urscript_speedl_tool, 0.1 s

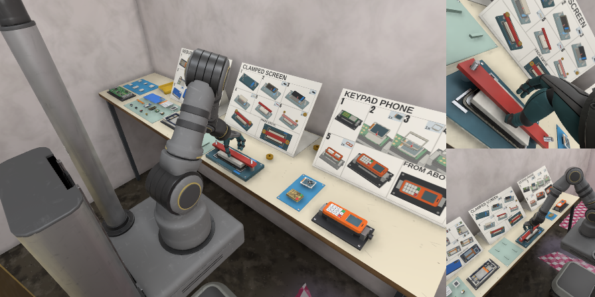R -11 628 839, 5 100 -4, 75 -1 67, 46, tips 13 10 105, 20 68 106, 6 69 106. Base. Camera 680, -5 59 81, 100 9 0

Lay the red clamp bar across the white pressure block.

speedl(in_tool([-0.005, 0.005, 0.002, 0.00, 0.00, 0.00]), a=5)
rq_move(110)
set_thumb([0.000, 0.000, 0.000])
set_index([0.000, 0.000, 0.000])
set_middle([0.000, 0.000, 0.000])
set_base([0.000, 0.000, 0.00])
